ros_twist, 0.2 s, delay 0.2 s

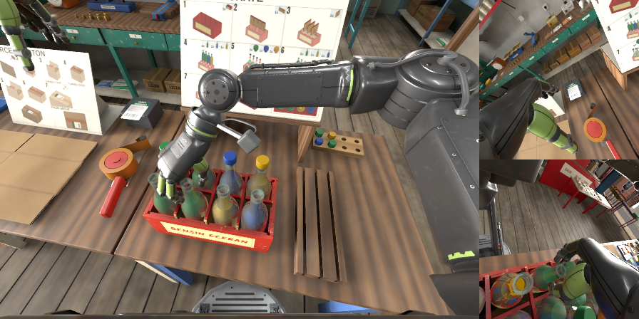R 323 110 212, -1 1 -100, -60 80 2, 39, tips 15 19 124, 24 74 125, 6 74 125, -10 41 62, -22 39 57. L 522 388 416, 0 0 -100, -100 -1 0, 96, tips 15 12 123, 21 -106 124, 4 -106 125, -13 -107 122, -28 -104 102. Base. Head 0 52. Camera 99 3 600, 62 0 -79, 0 -100 0

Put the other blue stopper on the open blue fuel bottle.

right_twist: {linear: {x: 0.000, y: 0.001, z: 0.025}, angular: {x: 0.00, y: 0.00, z: 0.00}}
right_gripper: {position: 0.038}
right_thumb: {thumb_x: 0.000, thumb_y: 0.000, thumb_z: 0.000}
right_index: {index_x: 0.000, index_y: 0.000, index_z: 0.000}
right_middle: {middle_x: 0.000, middle_y: 0.000, middle_z: 0.000}
right_ring: {ring_x: 0.000, ring_y: 0.000, ring_z: 0.005}
right_little: {little_x: 0.000, little_y: 0.000, little_z: 0.000}
left_twist: {linear: {x: 0.000, y: 0.000, z: 0.000}, angular: {x: 0.00, y: 0.00, z: 0.00}}
left_gripper: {position: 0.096}
left_thumb: {thumb_x: 0.000, thumb_y: 0.000, thumb_z: 0.000}
left_index: {index_x: 0.000, index_y: 0.000, index_z: 0.000}
left_middle: {middle_x: 0.000, middle_y: 0.000, middle_z: 0.000}
left_ring: {ring_x: 0.000, ring_y: 0.000, ring_z: 0.000}
left_little: {little_x: 0.000, little_y: 0.000, little_z: 0.000}
cmd_vel: {linear: {x: 0.000, y: 0.000}, angular: {z: 0.00}}
head: {pan: 0.00, tilt: 0.00}
